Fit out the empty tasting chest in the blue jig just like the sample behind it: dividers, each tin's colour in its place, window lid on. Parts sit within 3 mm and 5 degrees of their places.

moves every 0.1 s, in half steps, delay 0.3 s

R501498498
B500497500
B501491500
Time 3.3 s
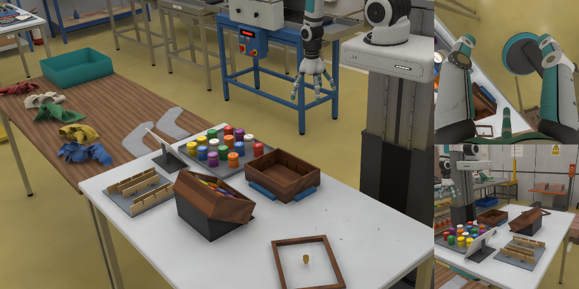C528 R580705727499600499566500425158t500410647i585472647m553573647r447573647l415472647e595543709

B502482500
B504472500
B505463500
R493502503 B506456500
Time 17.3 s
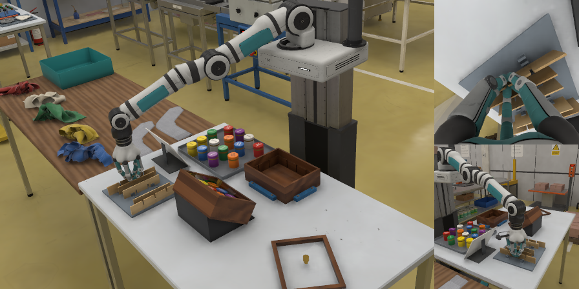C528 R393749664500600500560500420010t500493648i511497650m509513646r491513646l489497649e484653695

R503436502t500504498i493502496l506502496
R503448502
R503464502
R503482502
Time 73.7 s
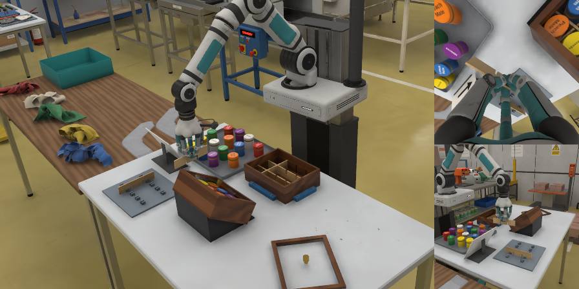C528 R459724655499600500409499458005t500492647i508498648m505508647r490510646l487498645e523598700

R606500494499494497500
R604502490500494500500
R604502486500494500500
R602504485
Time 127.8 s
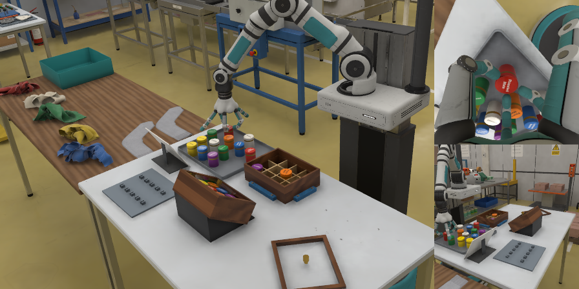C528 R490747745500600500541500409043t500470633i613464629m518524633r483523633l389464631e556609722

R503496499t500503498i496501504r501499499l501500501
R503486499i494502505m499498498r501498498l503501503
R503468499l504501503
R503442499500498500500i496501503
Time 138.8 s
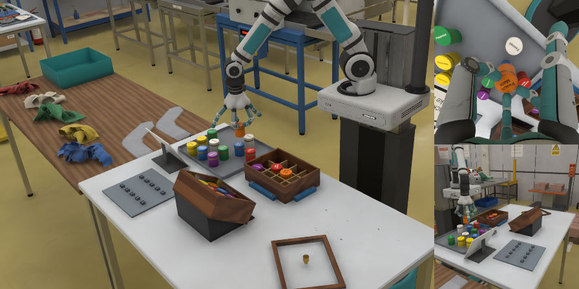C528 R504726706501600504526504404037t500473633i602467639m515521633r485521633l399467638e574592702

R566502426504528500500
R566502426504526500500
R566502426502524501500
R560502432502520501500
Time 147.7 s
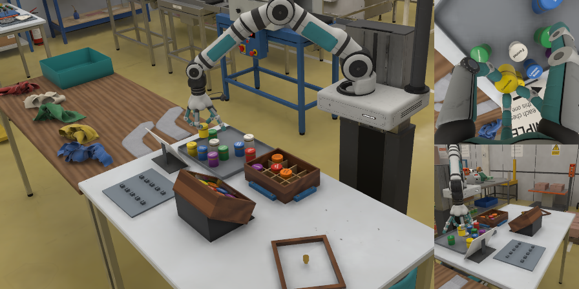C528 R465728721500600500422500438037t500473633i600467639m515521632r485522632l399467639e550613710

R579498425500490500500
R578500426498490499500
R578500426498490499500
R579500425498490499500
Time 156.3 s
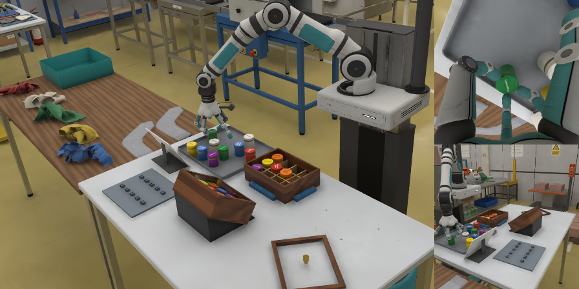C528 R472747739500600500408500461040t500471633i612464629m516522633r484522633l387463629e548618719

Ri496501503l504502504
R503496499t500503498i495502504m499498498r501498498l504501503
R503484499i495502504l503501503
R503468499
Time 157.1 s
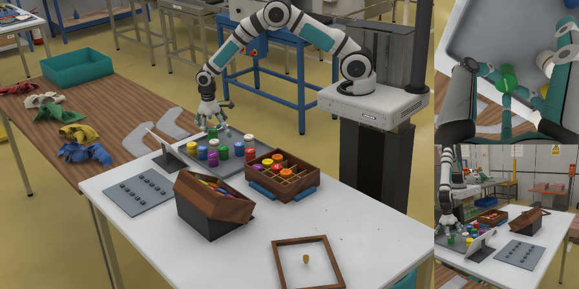C528 R472744739500600500408500461036t500473633i606466634m515521632r485521632l393465634e549616719

R552450441501510498500i496501503l504501502
R564478427499512497500l503501502
R568494420499512497500m498498499l500501500
R568498420499512497500l501501501
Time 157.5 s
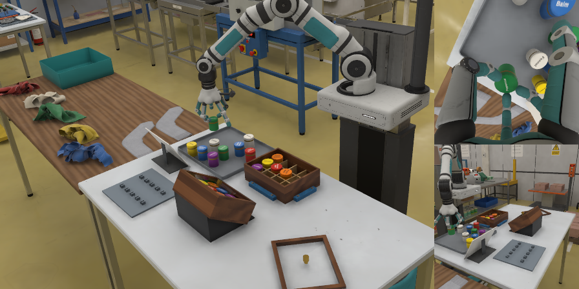C528 R476728735500600500406500465036t500473633i602467637m515521632r485521633l396466637e556607716

R570500421498512496500
R570500421498512496500
R571500419500514496500
R569500418500514496500
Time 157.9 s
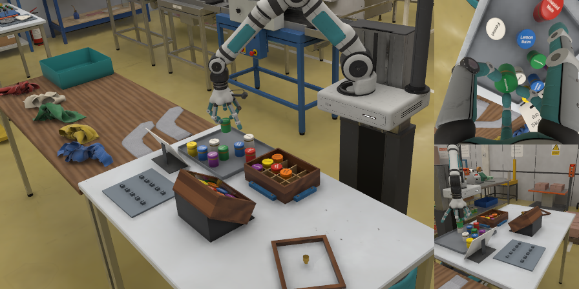C528 R489726719502600500404502473036t500473633i600467639m515521633r485521633l398467638e566598708

R568500420499514497500
R568500420498514496500
R570500421498514496500
R570500421499514497500
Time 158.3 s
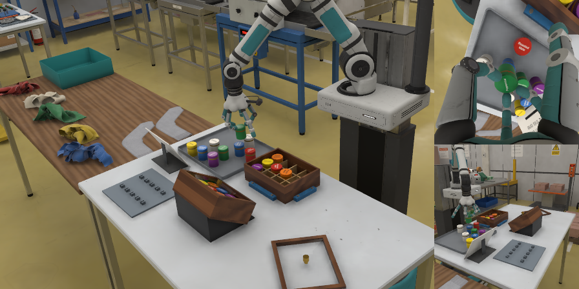C528 R504726702504600500402504483036t500473633i600468639m515521633r485521633l400468640e574592701

R568500420499514497500
R568500420500514496500
R567500422499512494500
R567500422498512496500
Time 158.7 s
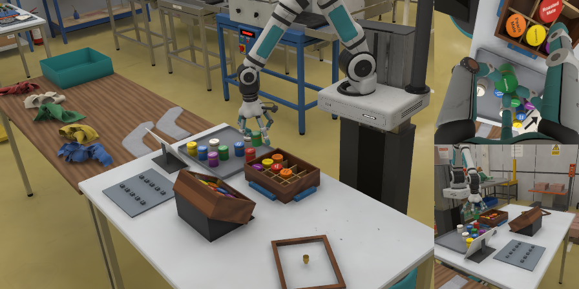C528 R519727684506600500400506494036t500473633i600467639m515521633r485521633l400468640e582588695

R567500422499512497500
R568500420499512497500
R568500420499512497500
R567500422498510496500
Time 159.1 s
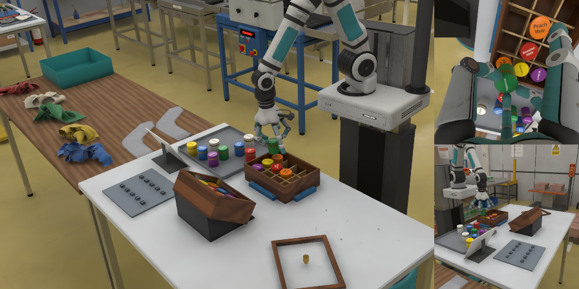C528 R534727667508600499400508503036t500473633i600468639m515521633r485521633l400468640e589586690

R561500427498508496500
R554500437499508497500
R540498452
R528498468498502499500
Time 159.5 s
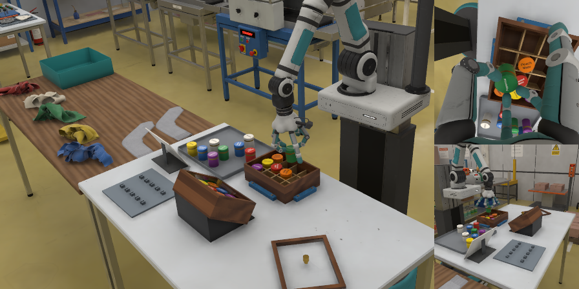C528 R548727650510600499401510512036t500473633i600468639m515521633r485521633l400468640e594585685

R512498484
hold
hold
R501498503498500499500
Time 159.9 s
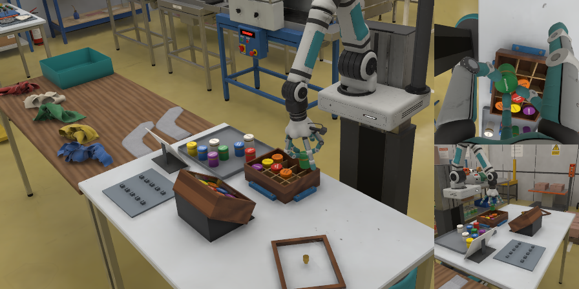C528 R558727639510599499402510516036t500473633i600468639m515521633r485521633l400468640e597585681

hold
hold
hold
hold
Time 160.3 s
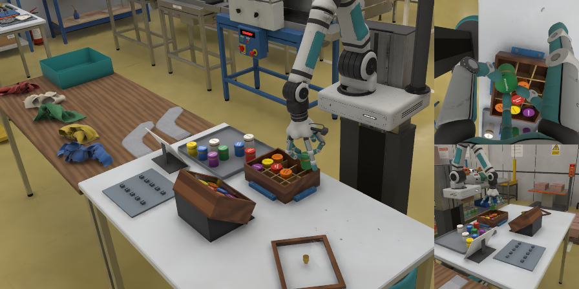C528 R558727638511599499402511516036t500473633i600468639m515521633r485521633l400468640e597585681

R498500503
R497500505
hold
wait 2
R498512503
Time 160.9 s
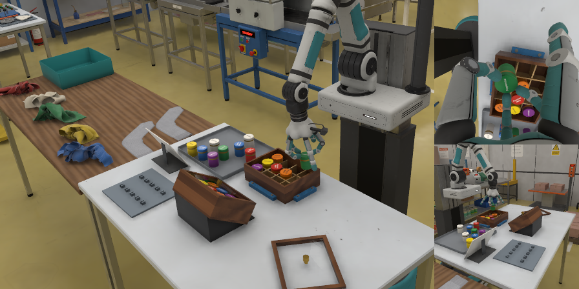C528 R558728638511599498402511516036t500473633i600468639m515521633r485521633l400468640e597585681

R495526504497502501500
R496538502
R499546502
R499548502
R501544503
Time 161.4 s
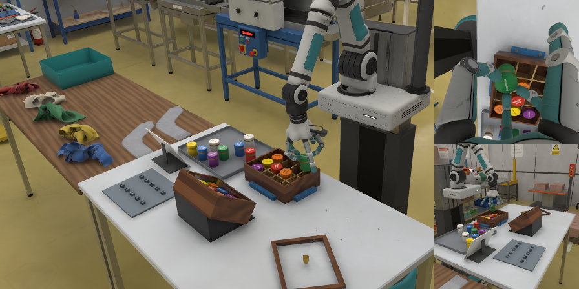C528 R557730638511599498402511516036t500473633i600468639m515521633r485521633l400468640e595586680

R502534504
R502524504
R501516503
R501510503t500502499m498499499r502498499
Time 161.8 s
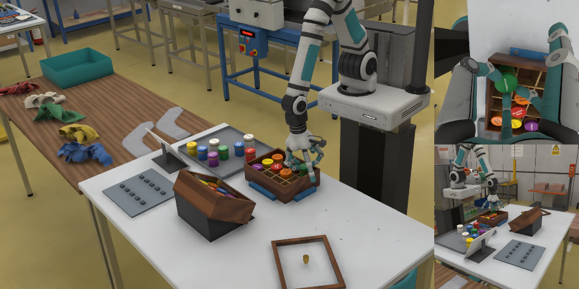C528 R557741638511599497402511517036t500473633i600468639m515521633r485521633l400468640e588590674

Rt500501500m499500500r501499500
R501502503t500499500m501500500r500501500
Rm501501500
Rt500498501r499501500
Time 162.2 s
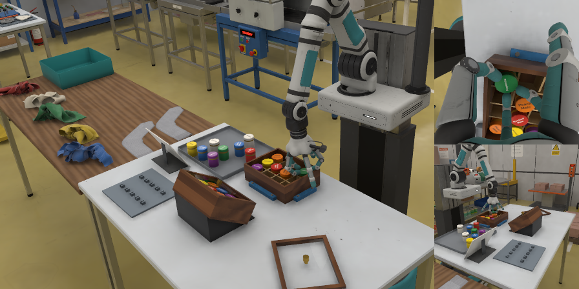C528 R557745638511599497402511517036t500473632i600468639m515521633r485521633l400468640e585592671

Rt500498501m501502500r498501500
Rt500497501r499501500
R501498503
R501482503t500497501
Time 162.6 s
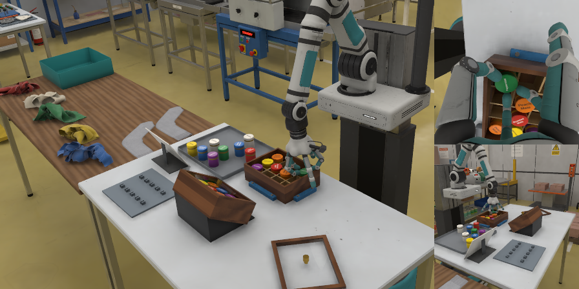C528 R557745638511599497402512517038t500473632i600468639m516522633r484522633l400468640e585592671

R497464508t500497501m501501500r499501500
R478458531502508501500t500498500i505498497m502502500r498502500l495498497
R454466556503518502500t500499500i509497494l491497493
R438482572505528503500i509497492l490497492
R432494577504534505500l492497493
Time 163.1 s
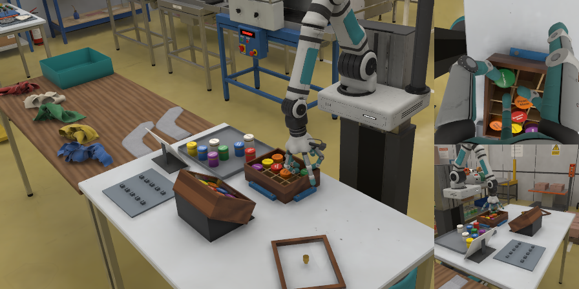C528 R557741639511599497402511517042t500470633i600468639m516523633r484523633l400468640e587590673

R431502582504538505500i504499497
R430502583506540506500i505498495l497499497
R430502583506540506500i506498494
R430502583506540506500i504499497
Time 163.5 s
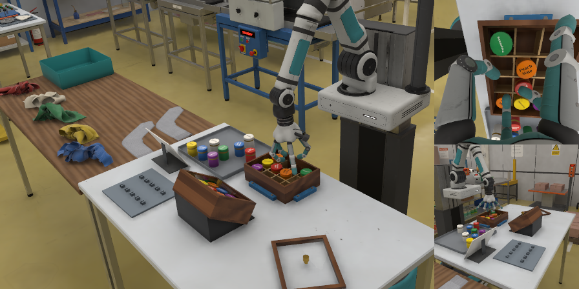C528 R545737652509600498407509535046t500469633i607465634m518525633r482525633l391465632e586588681

R430502583504540505500
R432502580503538507500
R435502575503532507500
R442502568504526505500
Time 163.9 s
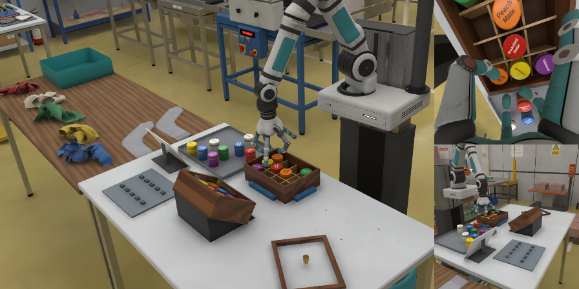C528 R529738670505600499421505561046t500469633i612463629m518525633r482525633l388464630e580590688

R455502552502518504500
R471500534501510503500
R486498517502504501500i502499498
R497498508502502501500
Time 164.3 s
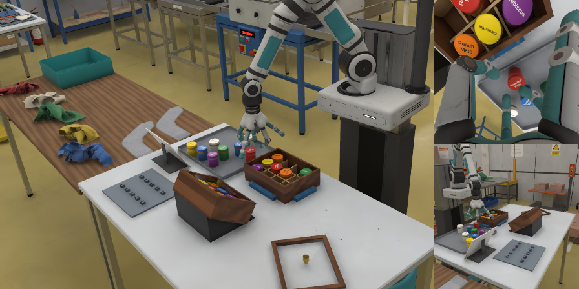C528 R515738685501600499438501578046t500469633i612464630m518525633r482525633l388464629e573593694

hold
Ri500500499
hold
hold
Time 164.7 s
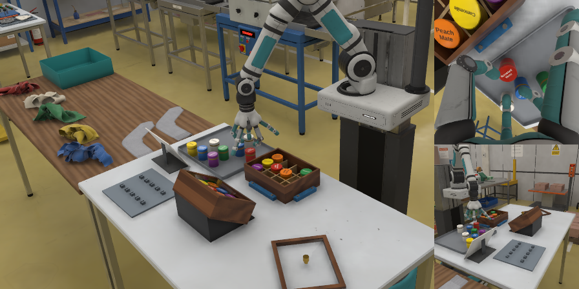C528 R511738690500600500442500581046t500469633i612463630m518525633r482525633l388464629e571594696

R503498499
R504498498i500500501
hold
Ri500500501
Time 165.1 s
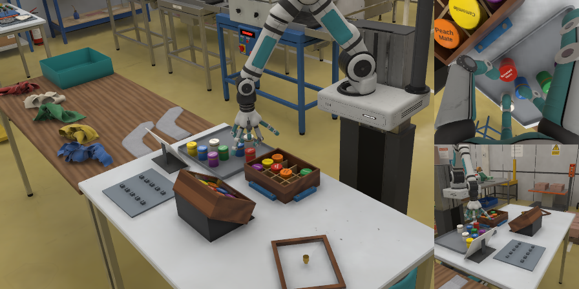C528 R511738690500600500442500581046t500469633i612464629m518525633r482525633l388464629e571594696

hold
hold
R500518500i501500499
R499538497
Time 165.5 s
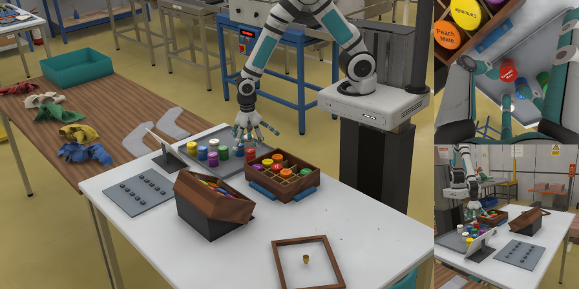C528 R511738690500600500442500581046t500469633i613463629m518525633r482525633l388464629e571594696

R499540497
R500530500
R502516501i502499498
hold
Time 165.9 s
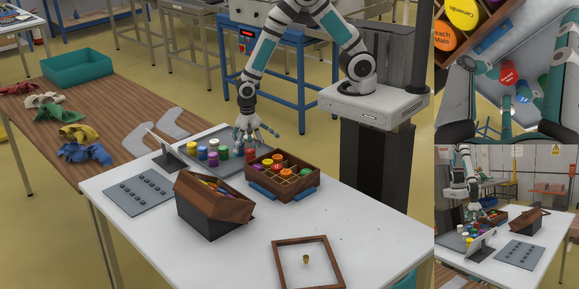C528 R511742689500600500442500581046t500469633i611464631m518525633r482525633l388464629e568596695

R503498502
Rm499498500r501498500
Rt500504500m497495500r503495500
hold
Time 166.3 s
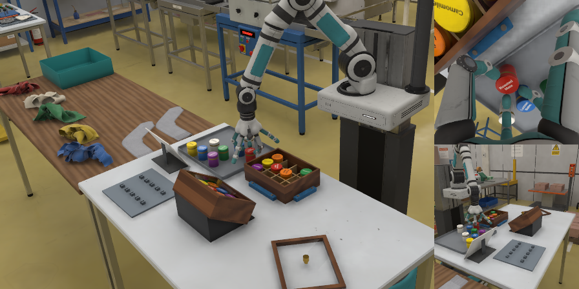C528 R511747689500600500442500581046t500469633i612464630m518525633r482525633l388464629e565598695

Rm497496500r503496500
Rt500503500
Rt500503498i499500501m499498498r502498498l501500501
R502498501t500504498i496501503m498498498l504501504
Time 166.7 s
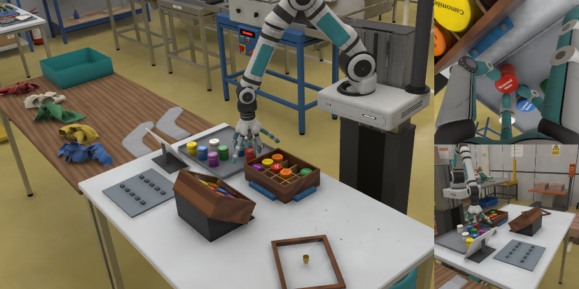C528 R511747689500600500442500581039t500472633i613463629m516522633r484521633l388464629e565598695

R502488501t500503498i495502505l506502505
R502472501i495502504l506502505
R502450501500504500500i494502505l505502504
R504434498500508500500l506502504
R508422484497514501500i495502504l506502504
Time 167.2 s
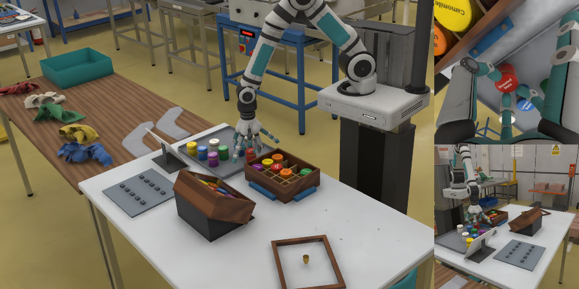C528 R511746689500600500442500581036t500473633i610464632m515521633r485521633l390465632e566597695

R514424466497520501500
R526448441496526500500
R535476420496528500500
R537494409496530500500
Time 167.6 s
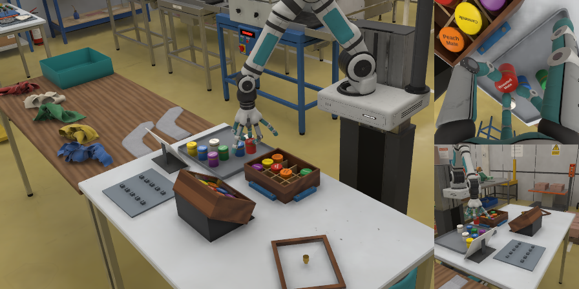C528 R512733688500600499447501585037t500473633i604466637m515521633r485521633l398467638e576591696

R538500408496532500500
R539502409494532498500
R538502411494532498500
R538502411494532498500
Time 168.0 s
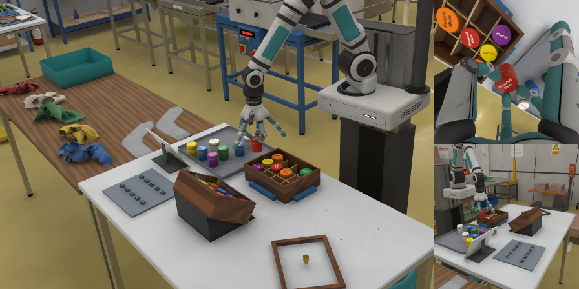C528 R518726672499600497465503594037t500473633i602467638m515521633r485521633l400468639e584587691

R539502409494532498500
R539502409492530497500
R537502412492528497500
R535502420494524498500
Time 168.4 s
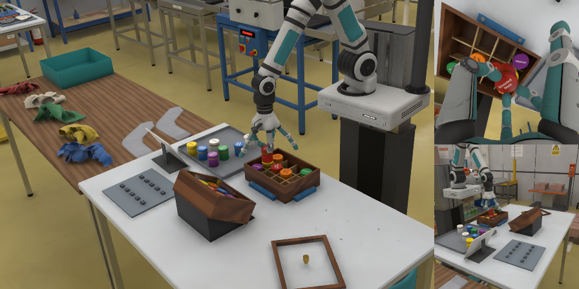C528 R526727652499600494489506599037t500473633i602467638m515521633r485521633l400468639e587587685

R531500430496518500500
R523500446496512500500
R515500465497508498500
R507498485498504499500
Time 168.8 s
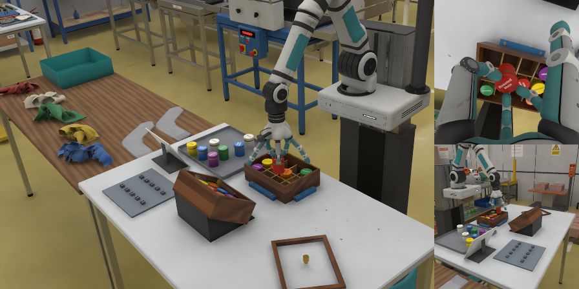C528 R535728633498600491510509599037t500473633i602467638m515521633r485521633l400468639e589588679

hold
R501498503
hold
hold
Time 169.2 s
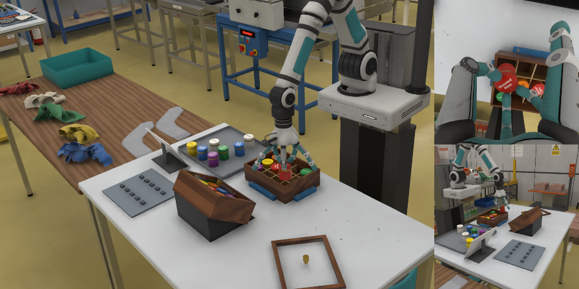C528 R538728624498599490516511598037t500473633i602467638m515521633r485521633l400468639e590589675

hold
R500498504
hold
R500498504
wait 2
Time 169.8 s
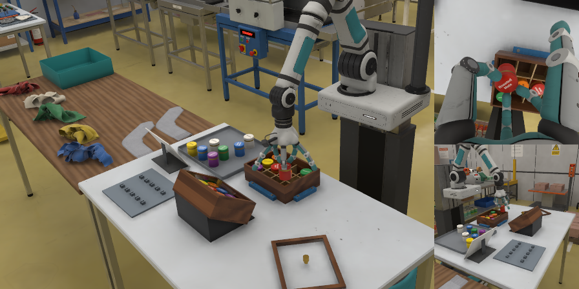C528 R538728624498599489516511598037t500473633i602467638m515521633r485521633l400468639e590589675

hold
R501510503i499500500m499498498r500498499l501500501
R500526504
R500538504i499500501
R500544504499500502500
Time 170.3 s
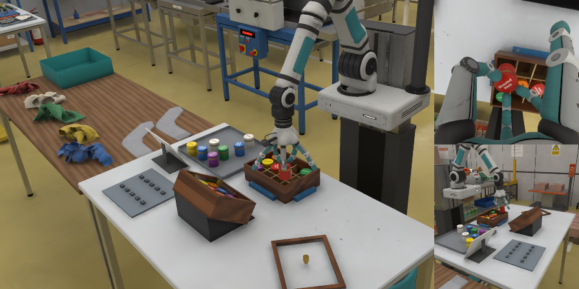C528 R538728624498599489516511598037t500473633i602467638m515521633r485521633l400468639e590589675

R501546503
R503544502i500500499m499498499
R502536501t500503498i502499498
R501526503i501500499
